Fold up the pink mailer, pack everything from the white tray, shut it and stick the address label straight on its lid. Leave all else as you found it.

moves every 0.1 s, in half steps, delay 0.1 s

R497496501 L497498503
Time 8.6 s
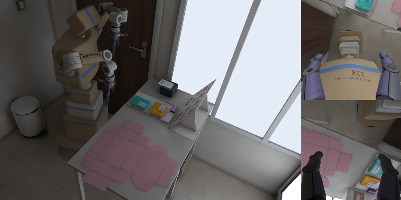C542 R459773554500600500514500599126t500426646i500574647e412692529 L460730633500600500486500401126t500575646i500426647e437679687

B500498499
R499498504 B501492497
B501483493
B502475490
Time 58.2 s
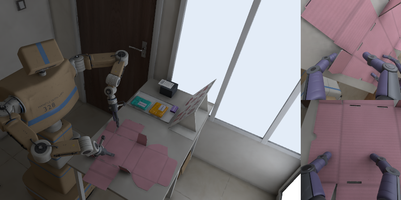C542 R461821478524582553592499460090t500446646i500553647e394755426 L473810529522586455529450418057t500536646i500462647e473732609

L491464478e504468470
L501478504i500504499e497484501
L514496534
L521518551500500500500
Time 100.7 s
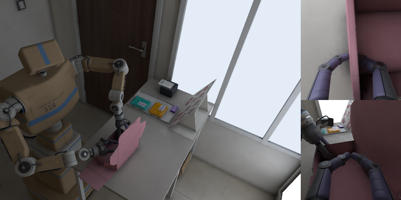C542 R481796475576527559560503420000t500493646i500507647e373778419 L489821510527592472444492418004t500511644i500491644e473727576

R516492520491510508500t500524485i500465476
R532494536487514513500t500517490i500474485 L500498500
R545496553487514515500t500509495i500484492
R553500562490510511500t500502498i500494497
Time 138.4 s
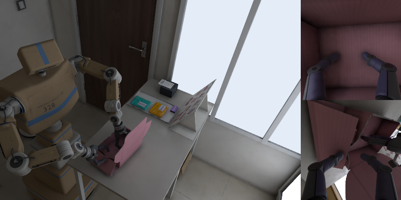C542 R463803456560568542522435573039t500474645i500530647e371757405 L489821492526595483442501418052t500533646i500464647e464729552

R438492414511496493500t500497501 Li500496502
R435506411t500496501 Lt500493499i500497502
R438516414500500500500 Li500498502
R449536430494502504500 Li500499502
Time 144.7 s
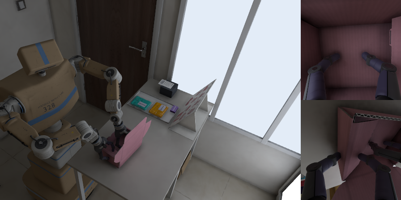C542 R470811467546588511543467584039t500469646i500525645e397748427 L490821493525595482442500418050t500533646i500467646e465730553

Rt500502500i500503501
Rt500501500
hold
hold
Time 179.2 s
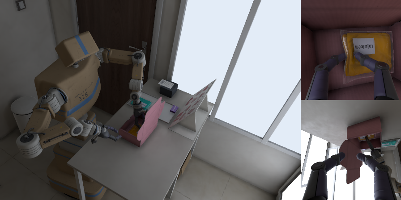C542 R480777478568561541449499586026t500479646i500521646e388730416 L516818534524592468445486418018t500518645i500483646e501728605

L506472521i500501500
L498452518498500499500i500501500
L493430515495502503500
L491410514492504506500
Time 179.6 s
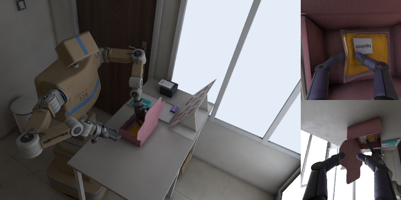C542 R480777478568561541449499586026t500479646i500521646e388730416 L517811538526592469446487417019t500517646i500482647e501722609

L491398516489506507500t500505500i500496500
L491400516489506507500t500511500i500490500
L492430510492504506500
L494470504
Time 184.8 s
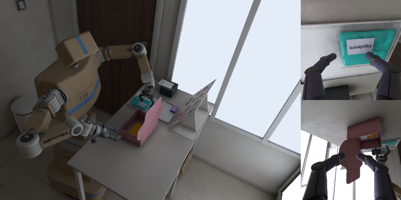C542 R480777478568561541449499586026t500479646i500521646e388730416 L523817591498598521412488547068t500543646i500458646e502720616

L499510504e504518501
L499502504
Lt500500501
hold
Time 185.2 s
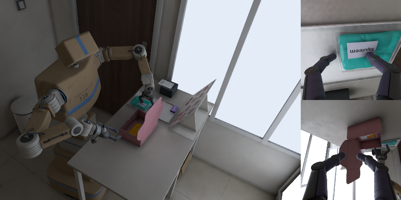C542 R480777478568561541449499586026t500479646i500521646e388730416 L523819591498598521412488547068t500543646i500458646e502721616

Lt500495500i500505500
Lt500488500i500512500
Lt500488500
Lt500488500i500512500
Li500512500
Lt500501500i500512500
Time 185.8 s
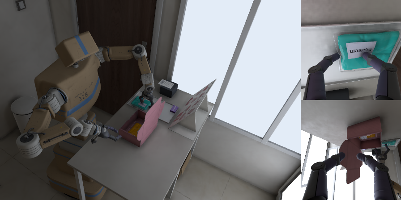C542 R480777478568561541449499586026t500479646i500521646e388730416 L523819591498598521412488547049t500534646i500468647e502721616

Li500513500
Li500514499
Li500514499
Lt500497499i500505498
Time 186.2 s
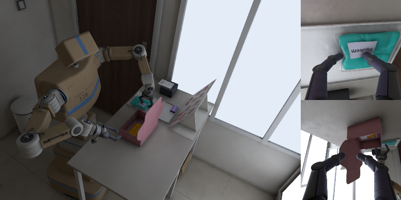C542 R480777478568561541449499586026t500479646i500521646e388730416 L523819591498598521412488547043t500538646i500478648e502721616

Lt500490498i500511495
Lt500484497i500518492
Lt500483497i500521492
hold
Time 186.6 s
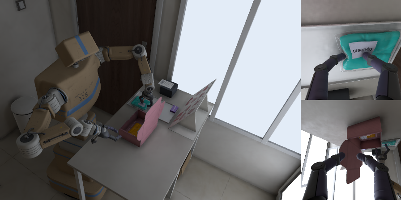C542 R480777478568561541449499586026t500479646i500521646e388730416 L523819591498598521412488547030t500532645i500485645e502721616

Lt500487497i500514495
L499502502t500488497i500511496
Li500510497
Lt500489498i500509497
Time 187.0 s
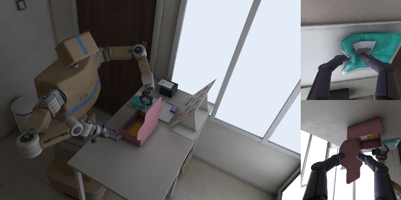C542 R480777478568561541449499586026t500479646i500521646e388730416 L523820591498598521412488547011t500524644i500496641e502722616

hold
Lt500491498i500509497
L498502499t500491498i500509497
Lt500491498
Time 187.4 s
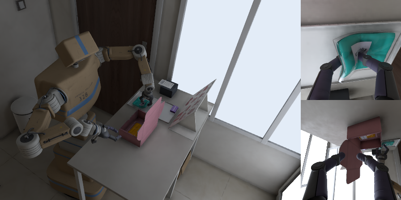C542 R480777478568561541449499586026t500479646i500521646e388730416 L523820591498598521412488546008t500522644i500497642e502722616

Lt500490498i500510496
L499500502t500490497
Lt500489497i500511495
L499502502
hold
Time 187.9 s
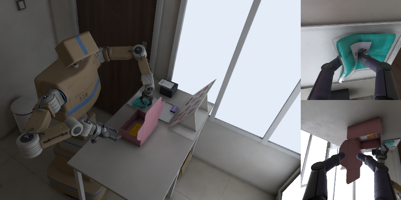C542 R480777478568561541449499586026t500479646i500521646e388730416 L523820591498598521412488547006t500521645i500498643e502722616

Li500511495
L499502502
hold
Lt500489497
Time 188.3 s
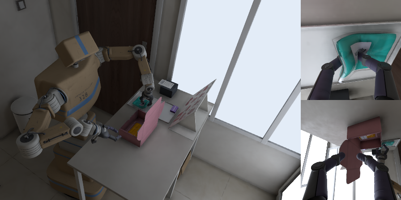C542 R480777478568561541449499586026t500479646i500521646e388730416 L523820591498598521412488546006t500521645i500498643e502722616

hold
hold
L499504502i500512494
hold
hold
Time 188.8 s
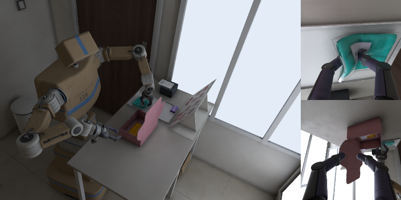C542 R480777478568561541449499586026t500479646i500521646e388730416 L523820591498598521412488546005t500521645i500499643e502722616

hold
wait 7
L499492502
L499476502
L498456499t500488496
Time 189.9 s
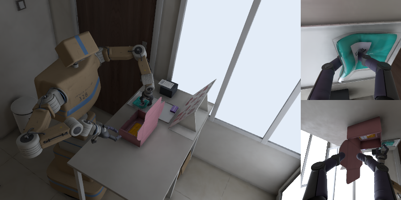C542 R480777478568561541449499586026t500479646i500521646e388730416 L523819591498598521412488546005t500521645i500499643e502721616

L497436501
L499414502500500500500
L497398501e475432498
L497394501t500489496e469426492
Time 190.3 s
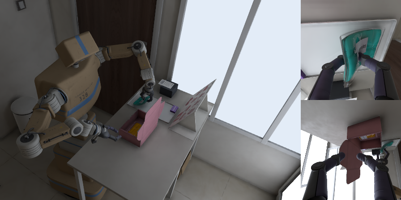C542 R480777478568561541449499586026t500479646i500521646e388730416 L523804591498598521412488547004t500520645i500499643e499710618

L497392501e462424487
L499392504i500511495e458428482
L499394504e455434477
L497412501t500489496i500512494e458446475
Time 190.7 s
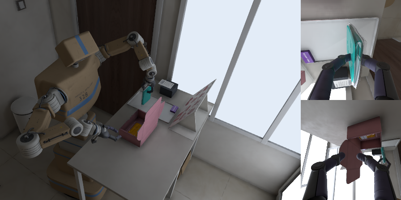C542 R480777478568561541449499586026t500479646i500521646e388730416 L523781591498598521412489547002t500519645i500499643e489694616

L497438501e470468477
L499466502e487488483
Li500513493e497498491
hold
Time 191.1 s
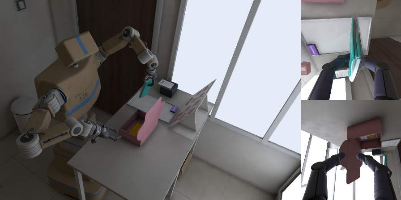C542 R480777478568561541449499586026t500479646i500521646e388730416 L523770591498598521412488547003t500518645i500499644e485689614

hold
hold
hold
hold
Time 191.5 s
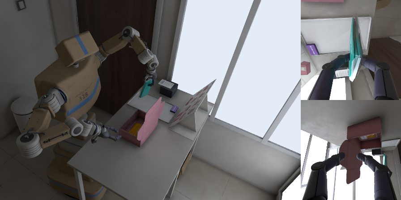C542 R480777478568561541449499586026t500479646i500521646e388730416 L523771591498598521412488547003t500518645i500499644e485689614

L497500503
hold
hold
L499498504
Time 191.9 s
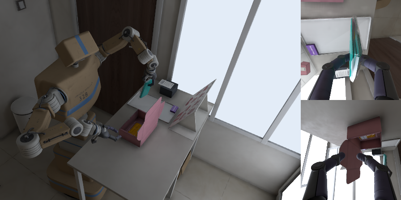C542 R480777478568561541449499586026t500479646i500521646e388730416 L523771591498598521412488547003t500518645i500499644e485689614

hold
hold
hold
hold
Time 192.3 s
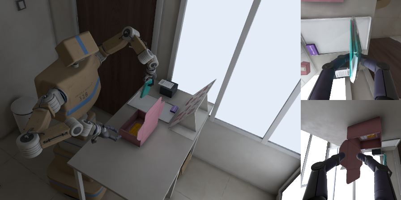C542 R480777478568561541449499586026t500479646i500521646e388730416 L523771591498598521412488547003t500518645i500499644e485689614

hold
hold
hold
hold
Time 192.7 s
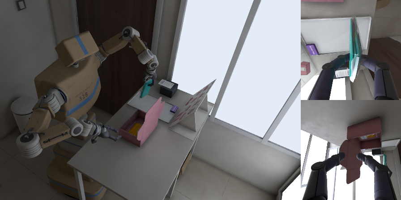C542 R480777478568561541449499586026t500479646i500521646e388730416 L523771591498598521412488547003t500518645i500499644e485689614

hold
hold
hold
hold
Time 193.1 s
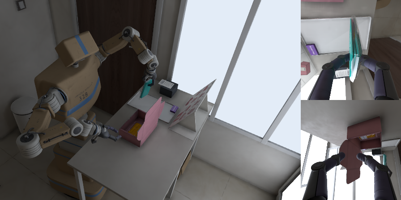C542 R480777478568561541449499586026t500479646i500521646e388730416 L523771591498598521412488547003t500518645i500499644e485689614

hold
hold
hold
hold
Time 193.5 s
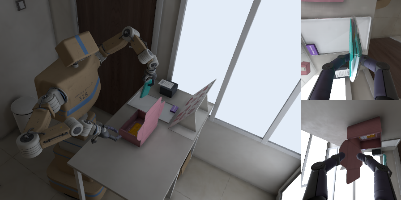C542 R480777478568561541449499586026t500479646i500521646e388730416 L523771591498598521412488547003t500518645i500499644e485689614

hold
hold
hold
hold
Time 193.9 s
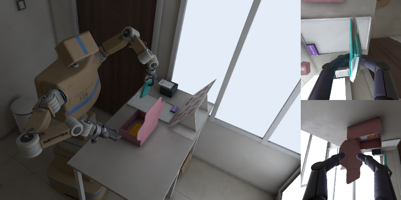C542 R480777478568561541449499586026t500479646i500521646e388730416 L523771591498598521412488547003t500518645i500499644e485689614

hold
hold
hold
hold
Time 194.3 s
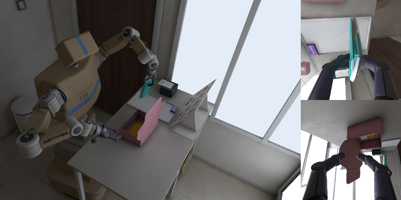C542 R480777478568561541449499586026t500479646i500521646e388730416 L523771591498598521412488547003t500518645i500499644e485689614

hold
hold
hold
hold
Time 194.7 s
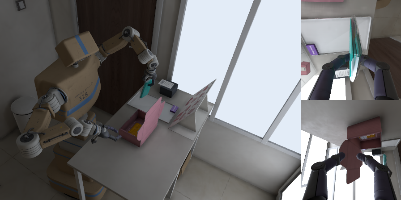C542 R480777478568561541449499586026t500479646i500521646e388730416 L523771591498598521412488547003t500518645i500499644e485689614

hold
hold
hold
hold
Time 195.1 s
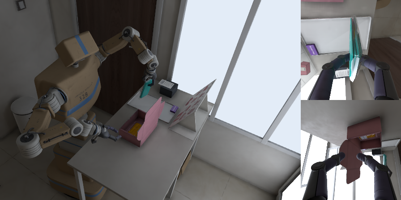C542 R480777478568561541449499586026t500479646i500521646e388730416 L523771591498598521412488547003t500518645i500499644e485689614

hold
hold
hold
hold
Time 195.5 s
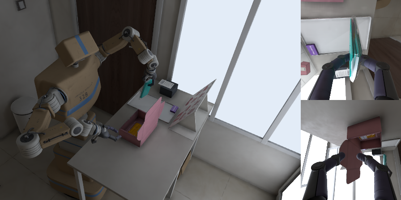C542 R480777478568561541449499586026t500479646i500521646e388730416 L523771591498598521412488547003t500518645i500499644e485689614

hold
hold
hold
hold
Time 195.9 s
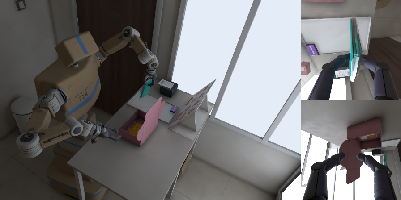C542 R480777478568561541449499586026t500479646i500521646e388730416 L523771591498598521412488547003t500518645i500499644e485689614

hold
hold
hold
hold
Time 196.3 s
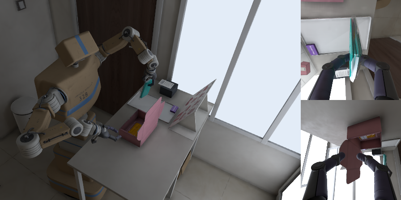C542 R480777478568561541449499586026t500479646i500521646e388730416 L523771591498598521412488547003t500518645i500499644e485689614

L496498501502510501500
L492498497506522502500
L490496492512536502500
L489496490515546501500
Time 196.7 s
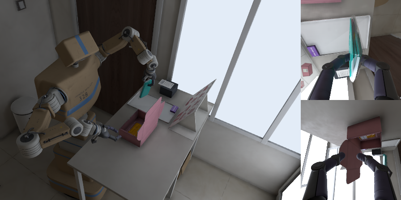C542 R480777478568562541449499586026t500479646i500521646e388730416 L522771591500597524418486556003t500518645i500499644e484688611

L487498489516550501500
L486498491516552503500
L486498491516552503500e477488467
L486498491516550503500e476488471
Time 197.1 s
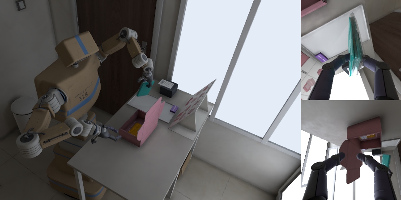C542 R480777478568561541449499586026t500479646i500521646e388730416 L520771588509594534444477580003t500518645i500499644e480686604

L486498491514550503500e477490473
L486498491514550503500
L488498492516550503500
L488498492516550503500
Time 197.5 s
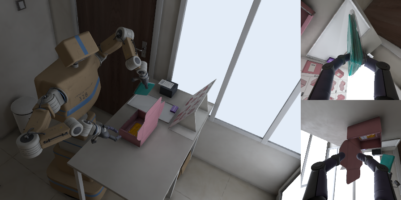C542 R480777478568561541449499586026t500479646i500521646e388730416 L518771586522590539477466591003t500518645i500499644e475683600

L489498494512540502500
L491496497508528501500
L494496498504514501500
L497498501
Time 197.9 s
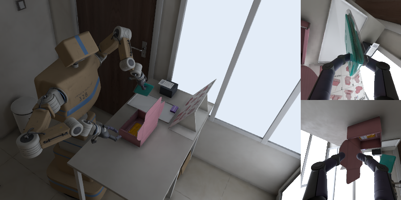C542 R480777478568561541449499586026t500479646i500521646e388730416 L517770584531587539502458591003t500518645i500499644e472682599

hold
hold
hold
Li500514493 B500500498
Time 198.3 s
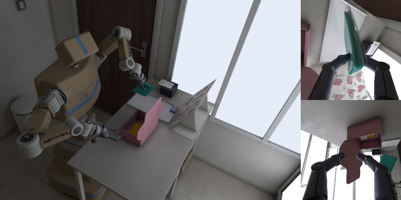C542 R480777478568561541449499586026t500479646i500521646e388730416 L517771584531587539503458591002t500518645i500499644e472682599

B500499489
Lt500489496 B500497473
B500496457
B500494444
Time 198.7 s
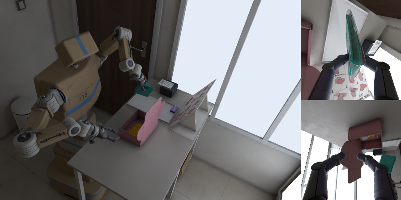C542 R475777473570562537454499589026t500479646i500521646e377730417 L518771577533587537508458590003t500518645i500498644e475682593

Li500515492 B500493436
B500493432
B499493432
B499493441
